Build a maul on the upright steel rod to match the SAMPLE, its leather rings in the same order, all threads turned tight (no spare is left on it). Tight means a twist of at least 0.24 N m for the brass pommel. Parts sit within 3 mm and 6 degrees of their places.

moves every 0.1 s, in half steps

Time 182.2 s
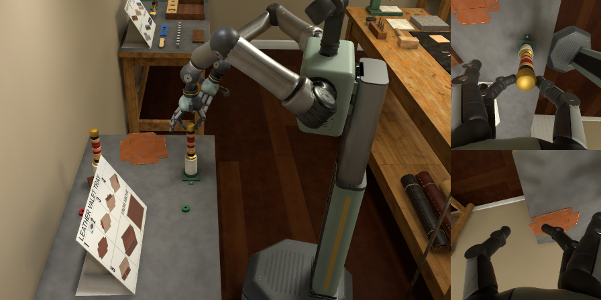C536 R484778723460591505487500401054t500464645i523603629m500535646r477601631e568679759 L476757646500600500600500503028t500524644i523420645m500478646r477422645e508642588

hold
L502496498500500500500
L502496498
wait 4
L502494498
hold
hold
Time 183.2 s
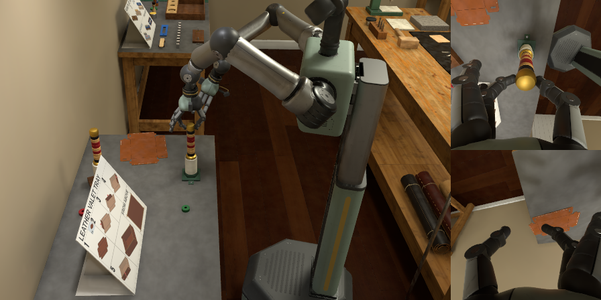C536 R484778723460591505487500401054t500464645i523603629m500535646r477601631e568679759 L476757646500600500600500503028t500524644i523420645m500478646r477422645e508642588

L502494498500498500500t500488496m500520493
Lt500501500m500501500
L502496498500496500500m500499500
L502496496500494500500
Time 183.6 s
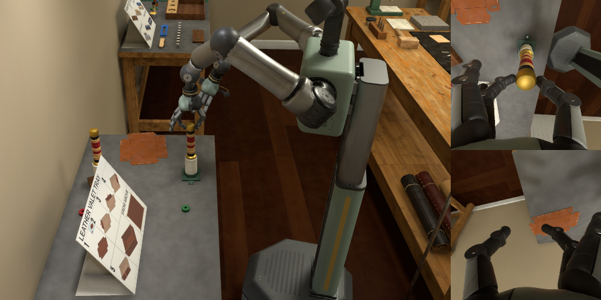C536 R484777723460591505487500401054t500464645i523603629m500535646r477601631e568679759 L476757646500600500600500505033t500526645i523420645m500475647r477422645e508642589

L504498496500482500500t500500499
L502498496500466500500t500501500m500500499
L502500496500434500500t500504500i500499499m500496500r500498499
L502500496500406502500t500508500i500488493m500492500r500487493
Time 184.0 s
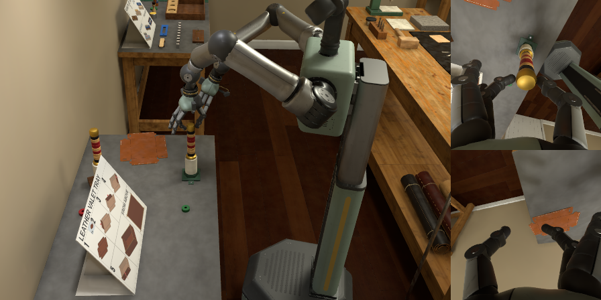C536 R484778723460591505487500401054t500464645i523603629m500535646r477601631e568679759 L476757646500600500591500542037t500528645i523420644m500474646r477421645e506644587

L502498496500394502500t500509500i500486492r500486492
L504498496500392502500t500506500i500486492m500496500r500486492
L504500496500390500500t500502500i500488491r500488491
L504500498500390500500i500491493r500489492
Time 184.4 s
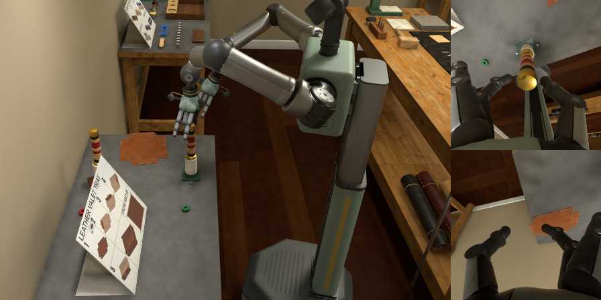C536 R484778723460591505487500401054t500464645i523603629m500535646r477601631e568679759 L476757646500600500531500595048t500534644i523403634m500468646r477404634e502651583

L504498498500390502500i500493494
L504498498500392502500
L502500498500392502500r500499499
L502500498500392502500
